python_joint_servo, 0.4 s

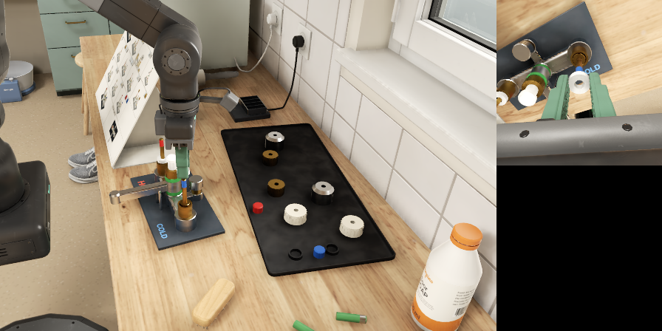R joints 16 26 97 0 56 0, 442 -181 156, 0 0 -100, -29 -96 0, 22. Torso joints 542. Base. Camera 299 -918 670, 29 78 -56, 95 -32 4
arm.servo_j([0.285, 0.456, 1.701, -0.003, 0.983, 0.006])
arm.gripper.move(0.022)
torso.move(0.542)
base.move(0.000, 0.000, 0.000)

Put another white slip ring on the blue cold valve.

arm.servo_j([0.287, 0.484, 1.717, -0.003, 0.939, 0.005])
arm.gripper.move(0.000)
